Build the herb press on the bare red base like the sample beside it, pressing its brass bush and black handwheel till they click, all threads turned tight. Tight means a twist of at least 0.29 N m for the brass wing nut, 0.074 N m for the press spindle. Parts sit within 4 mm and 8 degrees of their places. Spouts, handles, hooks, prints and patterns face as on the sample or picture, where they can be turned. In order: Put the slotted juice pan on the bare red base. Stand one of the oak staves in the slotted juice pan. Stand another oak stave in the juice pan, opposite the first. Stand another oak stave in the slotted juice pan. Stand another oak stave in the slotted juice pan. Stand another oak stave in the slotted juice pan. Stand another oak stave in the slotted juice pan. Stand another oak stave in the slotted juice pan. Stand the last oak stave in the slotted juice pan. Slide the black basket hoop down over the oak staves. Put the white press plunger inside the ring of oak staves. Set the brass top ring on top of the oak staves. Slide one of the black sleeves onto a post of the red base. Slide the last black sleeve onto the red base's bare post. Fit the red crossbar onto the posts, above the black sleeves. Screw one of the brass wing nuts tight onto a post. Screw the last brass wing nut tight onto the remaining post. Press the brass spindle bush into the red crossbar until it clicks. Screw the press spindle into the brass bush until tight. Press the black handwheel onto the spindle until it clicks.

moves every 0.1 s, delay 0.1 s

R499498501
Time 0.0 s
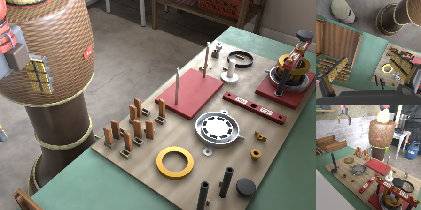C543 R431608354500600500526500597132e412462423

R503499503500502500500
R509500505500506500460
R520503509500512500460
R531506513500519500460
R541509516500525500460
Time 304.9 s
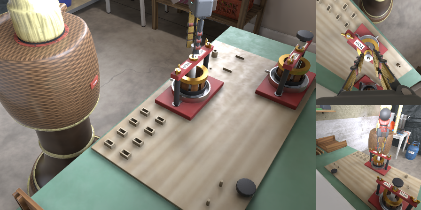C543 R529636463498600502474498597031e452497471

R499498499501442499500
R499499499501443500500
R499499499501443500500
R499499500501443499500
R499498500502443499500
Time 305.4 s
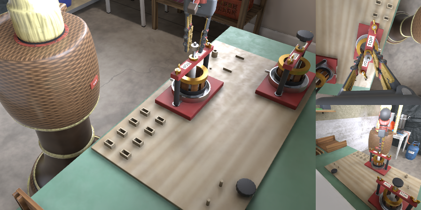C543 R529636463498600501403497526031e453497471

R498498500501443499500
R498498499501443499500
R498498499501443499500
R499498499502443500500
R499499500501446500490
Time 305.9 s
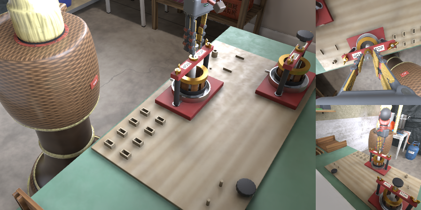C543 R529636463498600501428499430031e452497471

R499499500501463499500
R499498500501481499500
R498498499500493500500
hold
hold
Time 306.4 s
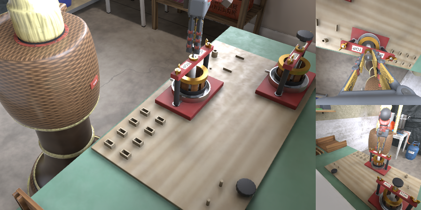C543 R529636463498600501468500405024e452497471

hold
hold
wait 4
R498499499500523500500
R498499499499547500500
R498499499499557501500
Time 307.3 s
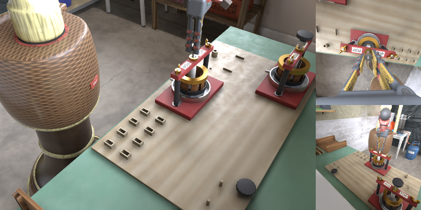C543 R529636463499600501448500415024e452497471

R498499499498557501500
R498499499498557502500
R498499499498557502500
R497499499499558502500
R497499498499558502500
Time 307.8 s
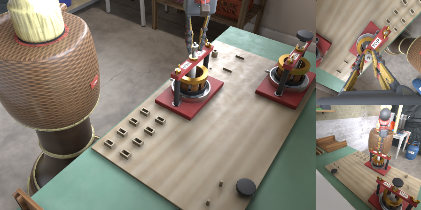C543 R530636463499600501400499502024e452497471

R497499498499557502500
R497499499499557502500
R496499499499558502500
R496499499499558503500
R496499499499557503500
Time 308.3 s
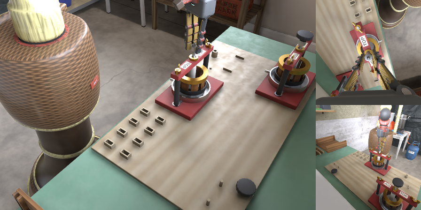C543 R530636463500600501452499588024e452496471

R496499499499557502500
R496499499499558501500
R496499499499558501500
R496499500499557502500
R496499500499557502500
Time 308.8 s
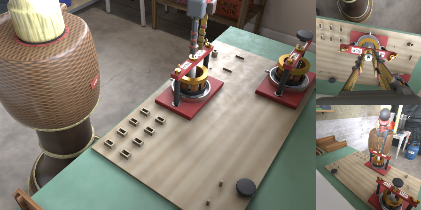C543 R530636463500600502552499586024e452496471

R496499500499558502500
R496500500499558502500
R497500500499557502500
R497500500499557502500
R497500500499557502500
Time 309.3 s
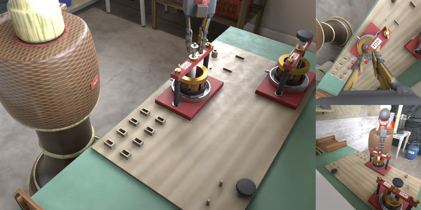C543 R529636463500600501600500498024e452496471

R497500500499558503500
R497500500499558503500
R498500500499557502500
R498500500499557502500
R498500500499554502510
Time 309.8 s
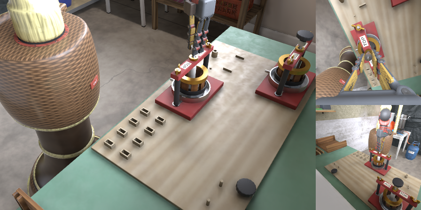C543 R529636463499600501549501413024e452496471

R498500500500535501507
hold
hold
hold
hold
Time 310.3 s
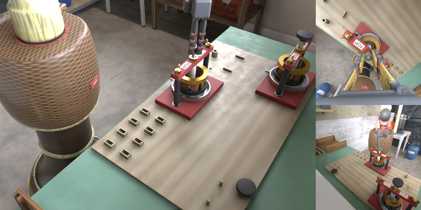C543 R529637463498600501509501400029e453497471

hold
R499497499500500500500
hold
hold
hold
R499499499500477500500
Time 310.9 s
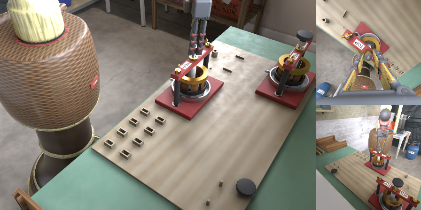C543 R529637463498600501509501400031e453497471

R499499499501453500500
R499499499501443499500
R498498499502443499500
R498498499502443500500
R499498499501442500500
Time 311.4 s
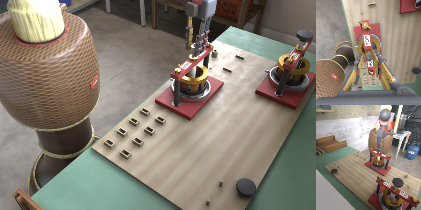C543 R529637463498600501581502441031e453497471

R499499499501442499500
R498498500502442499500
R498498499502443499500
R499498499501443499500
R499499499501443500500
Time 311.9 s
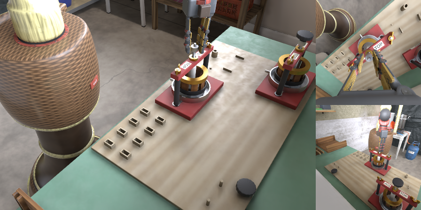C543 R529637463499600501592501540031e453497471

R499498499501442500500
R499498499501442499500
R499498499501442499500
R498499499501443500500
R499499499501443500500
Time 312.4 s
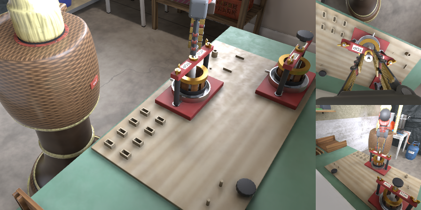C543 R529637463498600501511499599031e453497471

R499499500502443499500
R499498500502442499500
R498498499501442499500
R499498499501442499500
R499498500501443500500
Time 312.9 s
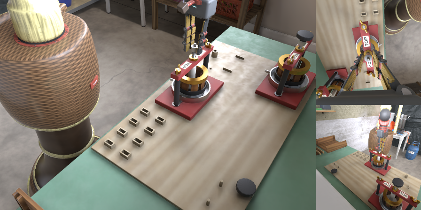C543 R529637463498600501419498559031e453497471

R499498500501443500500
R499499499501442499500
R498499499502442499500
R498498499502443499500
R499498500501446499490
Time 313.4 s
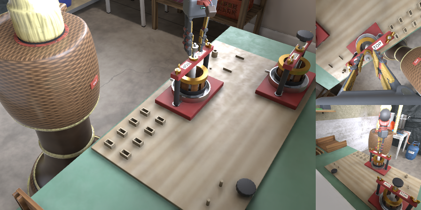C543 R529637463498600501408498460031e453497471

R499498500500462500500
R498499500500481500500
hold
hold
R499498499500499500500
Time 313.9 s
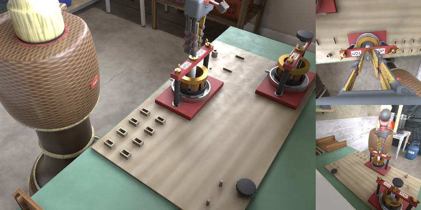C543 R529637463498600501436499423027e453497471

hold
hold
hold
R498498498500524500500
R498498498499547500500
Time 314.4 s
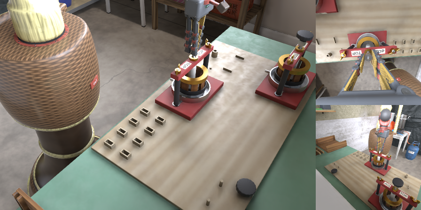C543 R529637463498600501435499424024e453497471

R498498498499557501500
R498498498499558501500
R498498498498559501500
R497498498498559501500
R497498498498559502500
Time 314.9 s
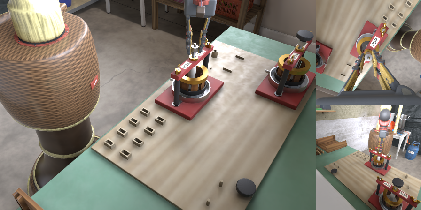C543 R530637463499600502401499516024e453497471

R497498498499558502500
R497498498499558502500
R496498498499558502500
R496498498499559502500
R496498498499559502500
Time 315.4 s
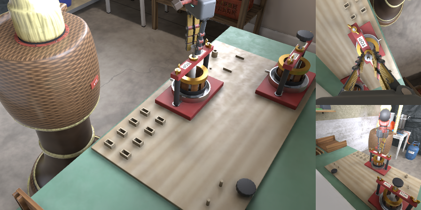C543 R530637463499600502464498593024e453497471

R496498499499558502500
R496498499499558502500
R496498499498559502500
R496498499498559502500
R496498500499558502500
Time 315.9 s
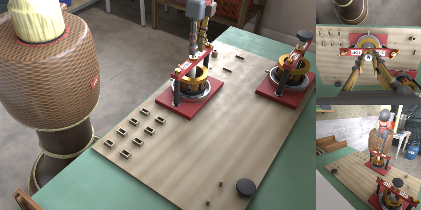C543 R530637463499600501563500577024e453497471

R496499500499558501500
R496499500499558502500
R497499500499559502500
R497499500499559502500
R497499500499558502500
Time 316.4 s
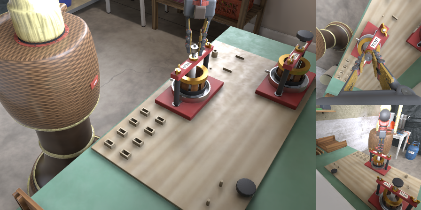C543 R529638463499600501599501484024e453497471

R498499500499558502500
R498499500499558502500
R498499500499558502500
R498499500499554501510
R498499500499535501507
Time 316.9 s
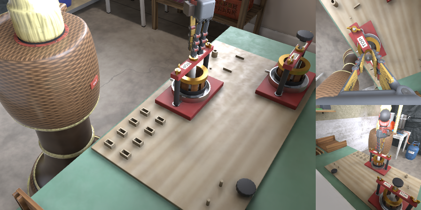C543 R529638463499600501536501407024e453497471

R498499499500514501500
hold
hold
hold
hold
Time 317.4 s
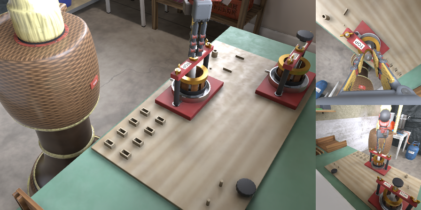C543 R529638463498600501515501401031e453497471

hold
hold
R499498500500477499500
R499498500501453499500
R499498500501443500500
R499498499501443500500
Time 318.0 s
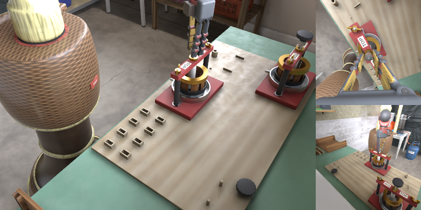C543 R529638463498600501555501417031e453497471

R499498499502442499500
R498498499502442499500
R498498499501443499500
R499499499501443500500
R499499499501442500500
